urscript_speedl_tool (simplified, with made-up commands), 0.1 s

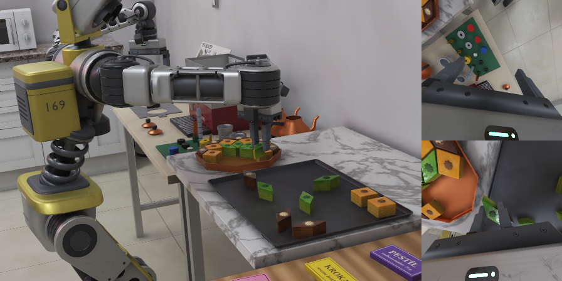R 101 443 1396, 0 100 0, 74 0 -68, 25. L -216 307 1780, 0 100 0, -92 0 40, 110. Base. Camera 528, -2 29 96, 100 7 0

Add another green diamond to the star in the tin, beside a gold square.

right: speedl(in_tool([0.034, -0.227, 0.001, 0.00, 0.00, 0.69]), a=5)
right: rq_move(201)
left: speedl(in_tool([0.000, 0.000, 0.000, 0.00, 0.00, 0.00]), a=5)
left: rq_move(0)
set_base([0.000, 0.000, 0.00])
